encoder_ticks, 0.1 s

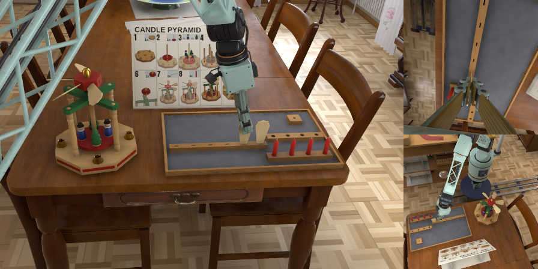R joints 40 44 94 -20 33 64, 673 -625 852, 2 -26 -96, 100 4 1, 2. Torso joints 33. Base. Camera -358 -345 1544, 82 -11 -57, -11 -99 4
2503,2549,3115,1817,2426,2778,2,33,0,0,2048

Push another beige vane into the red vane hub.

2503,2547,3114,1818,2429,2776,0,33,0,0,2048
